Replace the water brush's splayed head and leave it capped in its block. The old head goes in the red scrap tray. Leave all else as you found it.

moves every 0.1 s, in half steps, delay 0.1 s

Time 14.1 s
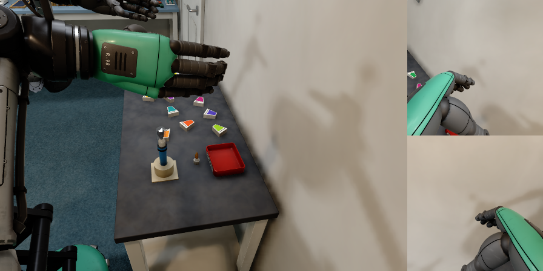C540 R494534343549526583586501449096t515488623i521606624m504606625r487607622l472604602e462563243 L463539411583525450451492413096t515512623i521394624m504394625r487393622l472396602e380600441

hold
B500500494
B500500479
B500500460
B500500448
B500500447
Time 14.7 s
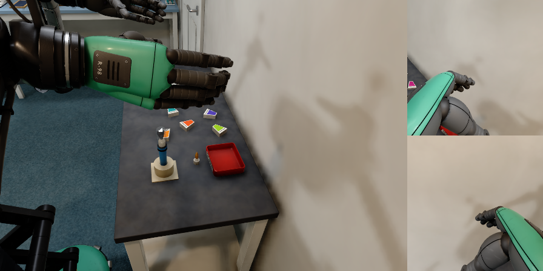C540 R495534333555526580582501443096t515488623i521606624m504606625r487607622l472604602e458563238 L469539403579525444444492417096t515512623i521394624m504394625r487393622l472396602e386600440

B500500458
B500500476
hold
hold
L499500502
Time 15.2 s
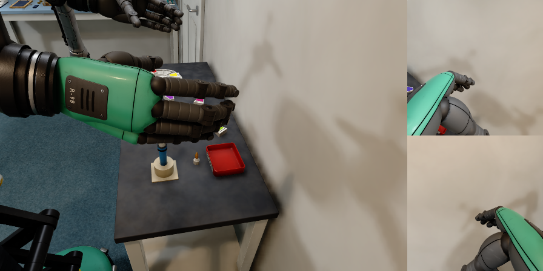C540 R496534319562526574576501435096t515488623i521606624m504606625r487607622l472604602e447563227 L477539392573525437436492423096t515512623i521394624m504394625r487393622l472396602e401600437

hold
hold
hold
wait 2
E511502
E534507
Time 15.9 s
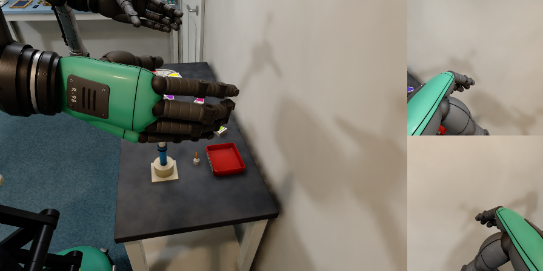C540 R496534319562526574576501435096t515488623i521606624m504606625r487607622l472604602e447563227 L477539392573525437436492423096t515512623i521394624m504394625r487393622l472396602e400600437

E556511
E563513
E548510
hold
hold
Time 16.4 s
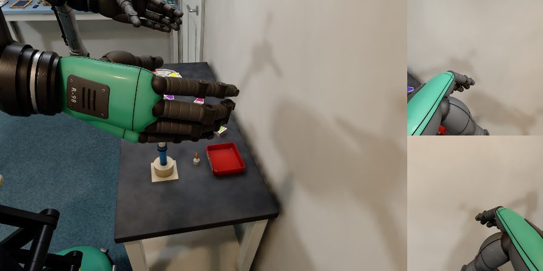C540 R496534319562526574576501435096t515488623i521606624m504606625r487607622l472604602e447563227 L477539392573525437436492423096t515512623i521394624m504394625r487393622l472396602e400600437

hold
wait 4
Rr500499500
Ri501500500m501500500r500482501l500495503
Ri502500500r501452490l503467506
Ri502500500m502500500r502439461l507440489
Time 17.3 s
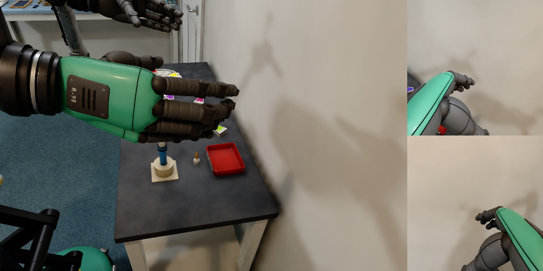C540 R496534319562526574576501435096t515488623i522605624m504606625r488593623l472600605e447563227 L477539392573525437436492423096t515512623i521394624m504394625r487393622l472396602e400600437

Rr502459450l507445459
Rr501485464l502474455
Rr501498482l501496474
Rl500501491
Rr500500495l501500496
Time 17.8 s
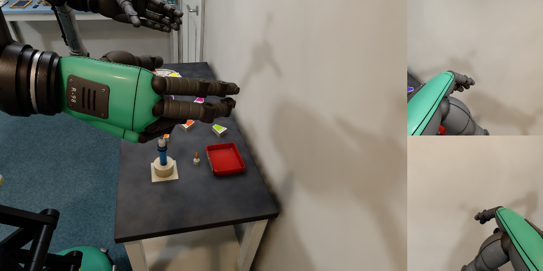C540 R496534319562526574576501435096t515488623i523606624m506606625r490540569l479539563e447563227 L477539392573525437436492423096t515512623i521394624m504394625r487393622l472396602e400600437

Rr500500498 Lr500501500
Li501500500m501500500r500518501l500505503
Li502500500r501547490l503533506
Li502500500m502500500r502561461l507560489
Lr502542450l507555459
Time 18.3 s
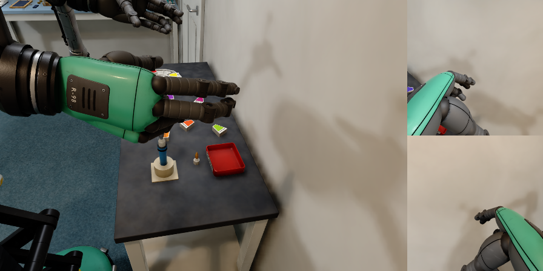C540 R496534319562526574576501435096t515488623i523606624m506606625r490540566l479539560e447563227 L477539392573525437436492423096t515512623i523395624m505394625r488431616l474420609e400600437

Lr501515460l502526455
Ll501504474
Lr501500494l500499491
Ll501500496
Re493484493 Lr500500499
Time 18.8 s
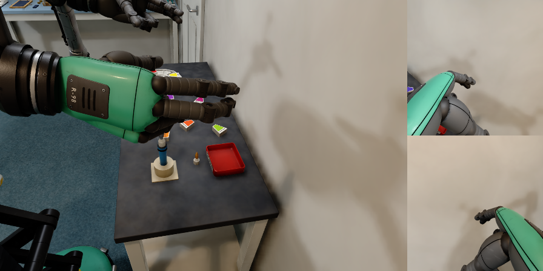C540 R496534319562526574576501435096t515488623i523606624m506606625r490540566l479539560e447563227 L477539392573525437436492423096t515512623i523394624m506394625r490460567l478461562e400600437

Re483466485
Re477454481
Re477456481
Re474458484
Re473456486
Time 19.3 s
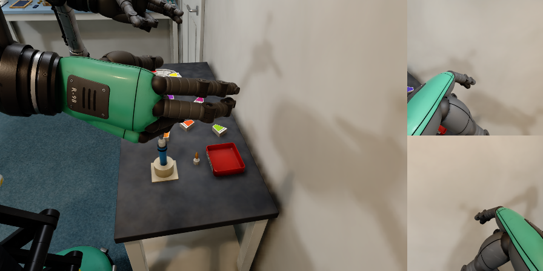C540 R496534320562526574576501435096t515488623i523606624m506606625r490540566l479539560e443556224 L477539392573525437436492423096t515512623i523394624m506394625r490460566l479461560e400600437

Re474458489
R500502504497498501500t500504501i500493501m500496500e480468490 L500500500t500496501i500507501m500504500
R498514515493490503500t500510501i500487501m500490500e489482498 L499504502502502501500t500490501i500513501m500510500
R493528534489482507500t500511501i500486500m500488500 L495510504503502502500t500489501i500514500m500512500
R488546554484470511500t500513500i501490500m500488500 L494516506505504503500t500488500i501504500m500512500
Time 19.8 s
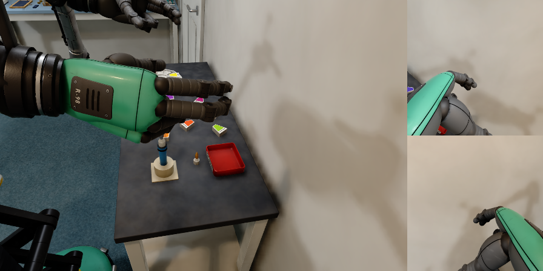C540 R496536322559529576579500438087t515495624i523595626m506599625r490540566l479539560e438547221 L477540392572526436436492424087t515505624i523405626m506401625r490460566l479461560e400600437

R480562570480458514500t500505500m500495500 L493524507509504505500t500495500i501503500m500505500
R471568574480452514500t500505500i500498500m500495500 L494530510510506506500i500502500m500501500
R462570573480450514500t500507500i500496500l500500499 L491534511512508507500t500489500i499508500m500505499r500500498l500500498
R455568573483446513500t500501500i500499500m500499500 L489540510514510508500t500497500i500501500m500501500r500500499l500500499
R447566571487444513500t500501500i500501500m500498500e514514511 L490544513515510509500t500501500m500501500
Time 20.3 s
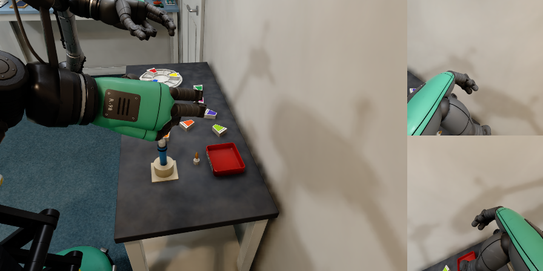C540 R488554340523548585596503472065t515507624i524586625m506589625r490540566l479539559e442550224 L474547394568535435432495427065t515492624i523414625m506411625r490460565l479461559e395603438

R439562568493444512500t500499500 L490548513515510509500r500500501l500500501
R430558565497444512500 L490548513515510509500t500502500
R425554562504442512500 L490548513515508509500
R417548559510440513500 L491548511514508508500
R412540556519440514500 L492548509514510508500
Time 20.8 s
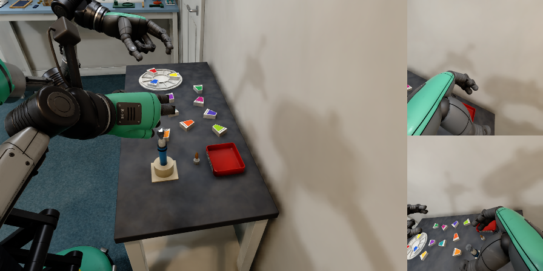C540 R469569357475551583597513522066t515506624i524587625m506587625r490540566l479539559e446555228 L472561398559549436427499432070t515495624i524411625m506411625r490460566l478461560e386608438

R410528555531444514500 L493548507515510509500
R411518553549448516500 L493550507515508509500
R429510548558462517500e518586525 L493546507514508508500
R466508533552486515500e511552521 L494538506510506506500
R493508524544502513500e510486518 L496530502509506505500
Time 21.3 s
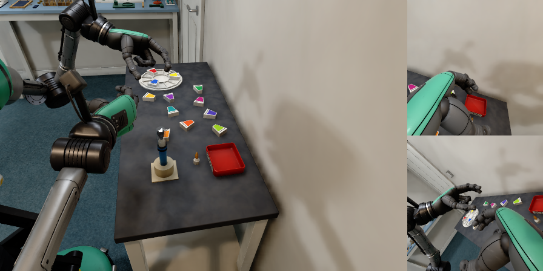C540 R447574370436517575577507564066t515506624i524587625m506587625r490540566l479539559e452571234 L470573400550561438421502438070t515495624i524411625m506411625r490460566l478461560e379613437

R506510518539510512500e511472523 L497526501507504504500
R524526515538524511500e514484530 L496530502509506505500
R549554511530544512500e516508535 L496540502510506506500
R565580505517556510500e516522538 L497548501511508509500
R565594498502558508500e513530536 L498550499512508507500
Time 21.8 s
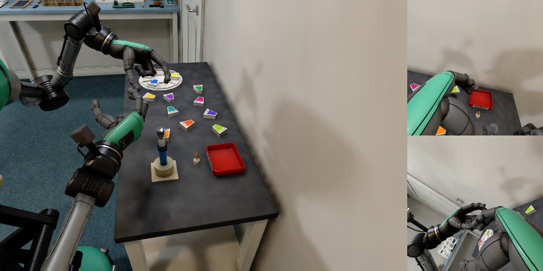C540 R454581375454485588589497546066t515506624i524587625m506587625r490540566l479539559e455570241 L469583400544568441418502442070t515495624i524411625m506411625r490460566l478461560e375615435

R556600492491552506500e511532532 L499552497510506506500
R547600489483548504500e510522534 L500550496510506506500
R537602485479542504500e509520539 L502548492509506505500
R531602484475538503500 L506542490507504504500
R526604485475534503500 L506536487505502503500
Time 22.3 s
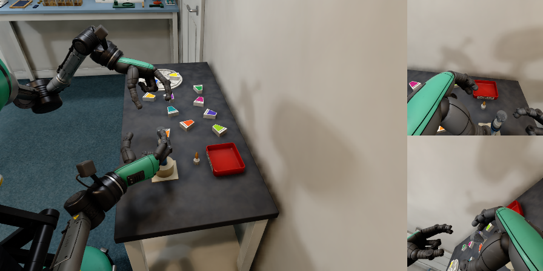C540 R469607372496495600600503505066t515506624i524587625m506587625r490540566l479539559e458577249 L469596399536575445415502448070t515495624i524411625m506411625r490460566l478461560e369617434

R517600487473530502500 L506526487503502502500
R511586493477522503500 L506520490
R508562502486514501500 L504514493
R505536508493508500500 L503508495
R501516506
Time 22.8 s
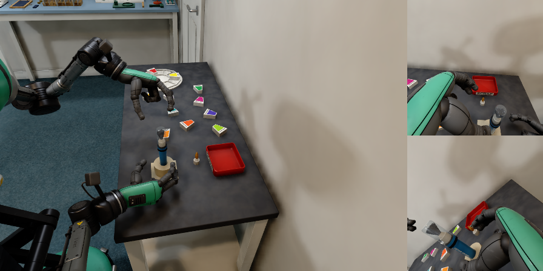C540 R474630371516513598599503484066t515506624i524587625m506587625r490540566l479539559e458585257 L470602397535576446414502449070t515495624i524411625m506411625r490460566l478461560e368619433

hold
R498498499
hold
R501494503t500505500i500495500m500495500 L500502493t500495500i500505500m500505500
R499490509 L501506479
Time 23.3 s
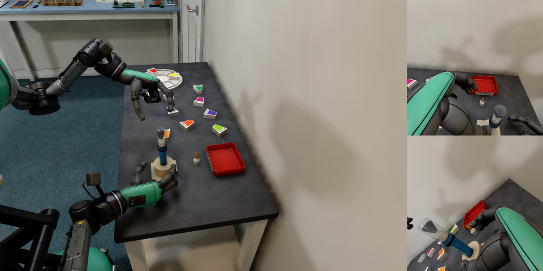C540 R474631371517514598598503483066t515507624i524587625m506587625r490540566l479539559e458587259 L470602397535576446414502448069t515495624i524411625m506411625r490460566l478461560e368619433

R501490524t500505500i500495500m500495500 L507518462i500505500m500505500
R504496543t500504500i500495500m500495500 L516536451502500501500t500496500i500504500m500505500
R506502551t500501500i500499500m500499500 L519544453t500496500m500502500
R506504544t500512499i499494500m500494499r500501499 L516540466t501480497i499510499m500509498r500500498l501500498
R505502526t499501500i500499500m500499500r500501500 L511526478t500499500i500501500m500501500r501500500l501500500
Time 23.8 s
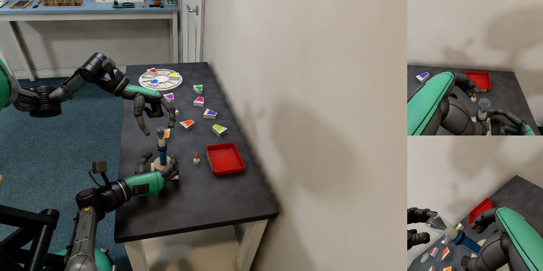C540 R475630380517514598598503483052t516513624i524580625m506580625r490540566l479539559e459587265 L473609387534577446414502449054t515487624i524419625m506418625r490460566l478461560e371621431

R503500511t500507499i500495499m500495499 L504512490r500500501
Rt500496500i500501500m500502500l500500501 Lr500500501l500500501
hold
Lt500501500
Rt500505500i500495500m500496500 Lt500494500i500505500m500505500
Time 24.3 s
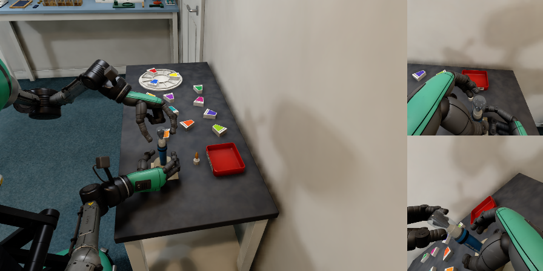C540 R475630382517514598598503483048t515515624i523578625m506579625r490541566l479539560e459588268 L474612385534577446414502449053t515487624i524420625m506419625r490460566l479461560e371622429

R500500500501500503500t500505500i500495500 L498498499499498497500
Rt500505500i500495500m500496500 L498498499499496497500t500495500i500505500m500505500
Rt500504500i500495500m500496500 Lt500496500i500505500m500505500
Ri500495500m500496500 Lt500496500i500505500m500505500
Rt500503500i500495500m500496500 Lt500496500i500505500m500505500
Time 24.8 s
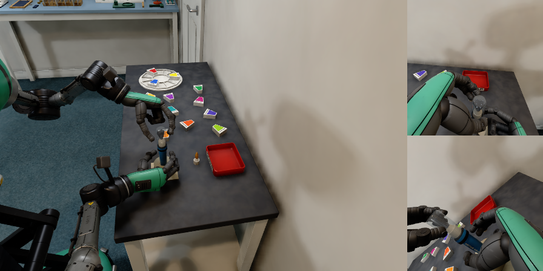C540 R475630382516514598598505483035t515522624i523571625m506573625r490541566l479539560e459588268 L474612385536576447415503447038t515480625i524427625m506427625r490460566l479461560e370623429

Rt500503500i500495500m500496500 Lt500496500i500505500m500505500
Rt500504500i500495500m500496500 Lt500496500i500505500m500505500
Ri500495500m500496500 Lt500495500i500505500m500505500
Rt500504500i500495500m500496500 Lt500495500i500505500m500505500
Rt499504500i500495500m500496500 Lt500495500i500505500m500505500
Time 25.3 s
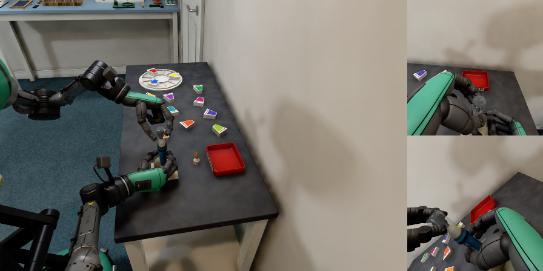C540 R475630382516514598598505483024t516526624i523563626m506566625r490541566l479539560e459588268 L474612385536576447415503447024t515474625i524435626m506435625r490460566l479461560e371623429

Rt499504500i501500500m500496500 Lt499500500i500501500m500502500
Rt500499500m500496500 Lt501487496i499506498m500504498r500500499l500500499
Rm500498501 Lt502474491i498511496m500509495r500500497l500500497
Rt501513497i499492498m500496498r500500499l500500499 Lt504466486i497516494m500514493l501500497
Rt502525492i497486496m500490495r500500497l501500497 Lt503468487r500500497l501499497
